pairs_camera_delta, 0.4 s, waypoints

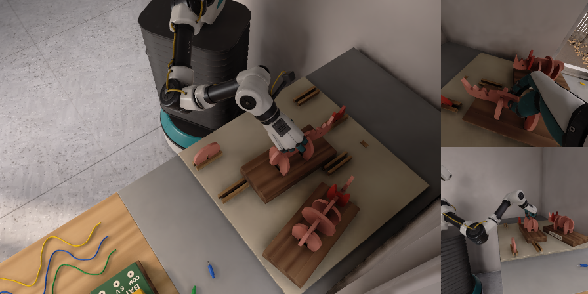R 225 -17 1014, 41 28 87, 52 71 -48, 5, tips 15 35 124, 24 55 126, 6 56 125, -9 40 59, -20 35 59. Base. Camera 1008, -3 -52 -85

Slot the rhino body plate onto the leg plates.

position x=-4 y=-7 z=-20 rotation rx=+0.1 ry=+0.0 rz=+0.0 grip=+18 thumb thumb_x=+0 thumb_y=-10 thumb_z=+0 index index_x=+0 index_y=+12 index_z=+0 middle middle_x=+0 middle_y=+11 middle_z=+0 ring ring_x=+0 ring_y=+0 ring_z=+3 little little_x=+0 little_y=+2 little_z=+0 | base forward=+0 left=+0 turn_left=+0.0
